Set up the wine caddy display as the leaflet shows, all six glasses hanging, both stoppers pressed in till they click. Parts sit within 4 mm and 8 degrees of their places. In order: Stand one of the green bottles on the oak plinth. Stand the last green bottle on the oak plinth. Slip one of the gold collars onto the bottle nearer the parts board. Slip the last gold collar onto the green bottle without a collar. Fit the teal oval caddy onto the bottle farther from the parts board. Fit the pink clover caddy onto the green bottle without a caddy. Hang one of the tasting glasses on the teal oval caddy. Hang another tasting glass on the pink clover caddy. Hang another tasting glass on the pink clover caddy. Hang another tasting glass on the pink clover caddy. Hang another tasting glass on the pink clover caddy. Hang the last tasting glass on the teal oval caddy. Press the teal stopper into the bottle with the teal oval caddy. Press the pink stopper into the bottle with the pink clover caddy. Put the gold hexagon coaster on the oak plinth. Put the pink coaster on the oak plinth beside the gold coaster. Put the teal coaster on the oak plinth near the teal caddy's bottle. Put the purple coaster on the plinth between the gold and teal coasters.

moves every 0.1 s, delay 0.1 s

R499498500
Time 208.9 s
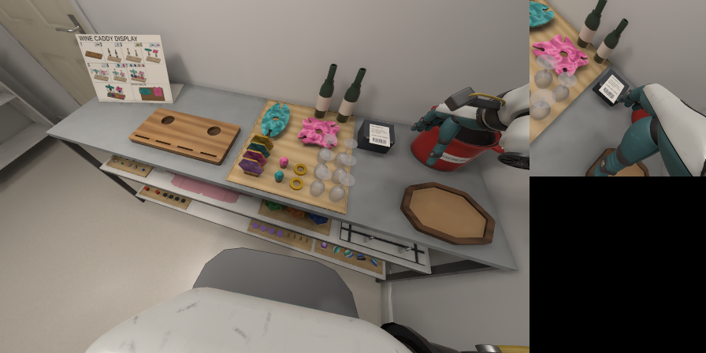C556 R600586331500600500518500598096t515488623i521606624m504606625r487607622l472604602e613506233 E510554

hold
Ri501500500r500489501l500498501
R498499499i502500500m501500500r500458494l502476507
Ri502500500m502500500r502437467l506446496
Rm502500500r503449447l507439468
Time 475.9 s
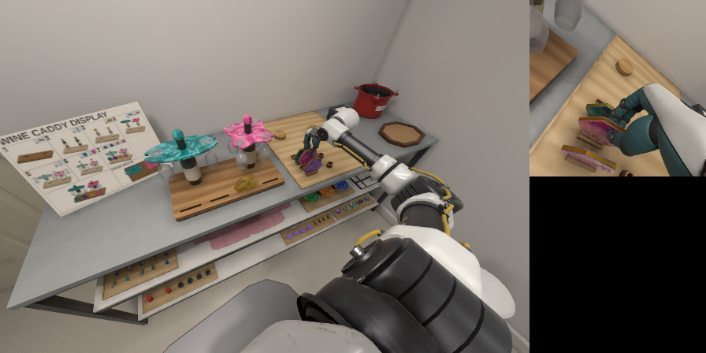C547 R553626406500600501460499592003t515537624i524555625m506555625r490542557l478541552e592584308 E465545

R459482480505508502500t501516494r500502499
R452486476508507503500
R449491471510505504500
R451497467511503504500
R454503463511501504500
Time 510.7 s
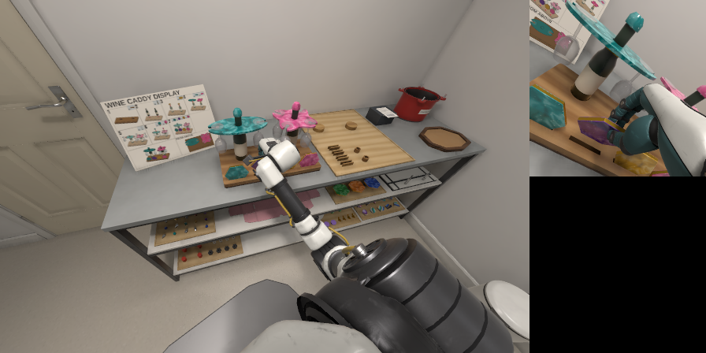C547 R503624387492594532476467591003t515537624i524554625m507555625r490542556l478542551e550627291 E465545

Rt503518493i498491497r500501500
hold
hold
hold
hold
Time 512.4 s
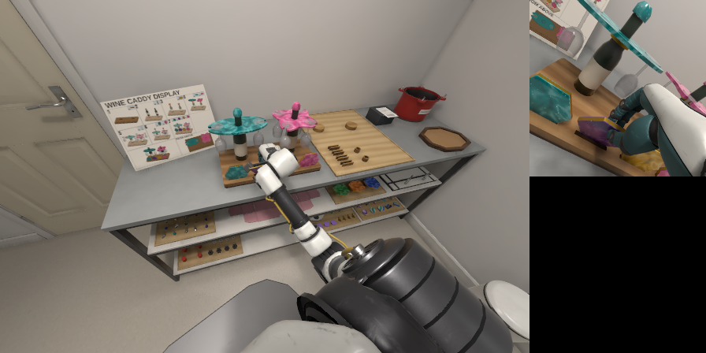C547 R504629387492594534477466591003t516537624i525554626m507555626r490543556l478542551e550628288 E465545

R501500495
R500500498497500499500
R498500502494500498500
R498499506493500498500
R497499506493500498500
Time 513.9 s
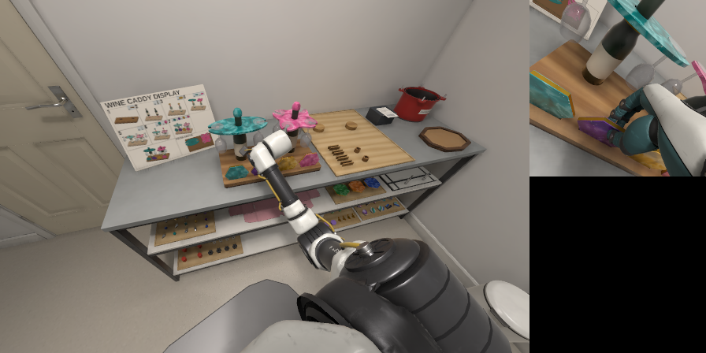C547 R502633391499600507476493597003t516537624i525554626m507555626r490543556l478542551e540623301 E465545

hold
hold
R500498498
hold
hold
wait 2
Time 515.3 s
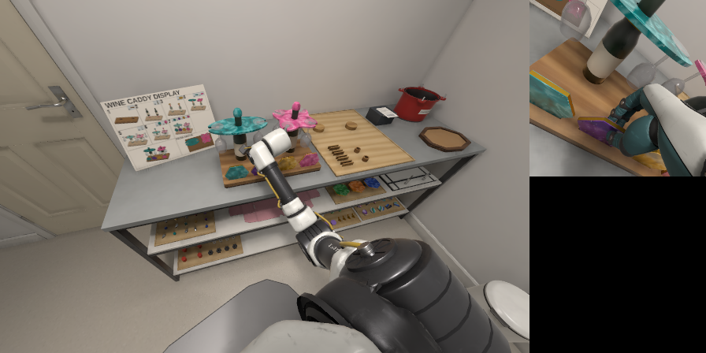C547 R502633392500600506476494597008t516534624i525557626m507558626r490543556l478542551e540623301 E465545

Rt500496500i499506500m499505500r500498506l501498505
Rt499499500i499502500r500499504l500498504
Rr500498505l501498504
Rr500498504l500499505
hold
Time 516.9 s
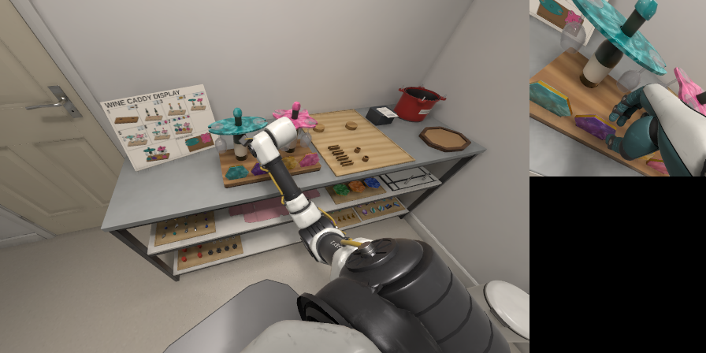C547 R505619384500600506476494597019t515530624i524563626m506564626r490540566l478539559e542621304 E465545

R508470465
R507474470500500500500
R505478476
R504482481
R502487487
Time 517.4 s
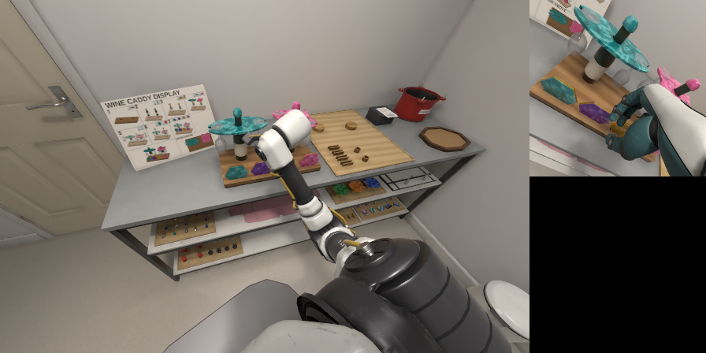C547 R508605369499600507476493597019t515530624i524563626m506564626r490540566l478539559e549619304 E465545

hold
hold
R499498499
hold
hold
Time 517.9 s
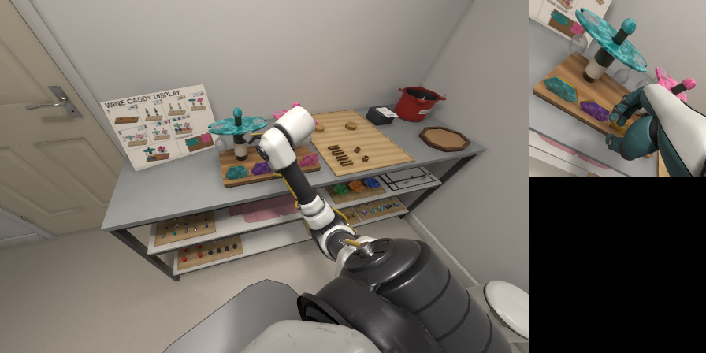C547 R509604368499600506476494597019t515530624i524563626m506564626r490540566l478539559e549619305 E465545

hold
hold
hold
hold
hold
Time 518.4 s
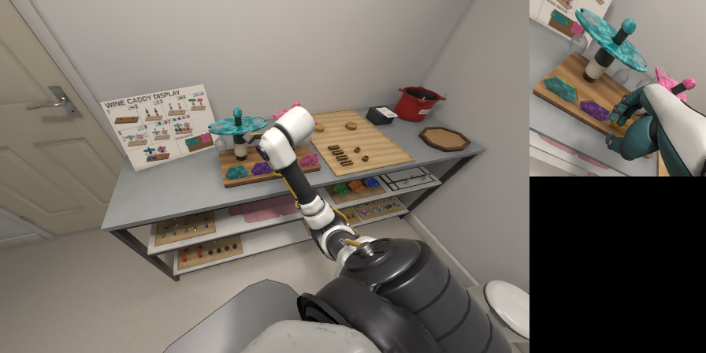C547 R509604368499600506476494597019t515530624i524563626m506564626r490540566l478539559e549619305 E465545

done
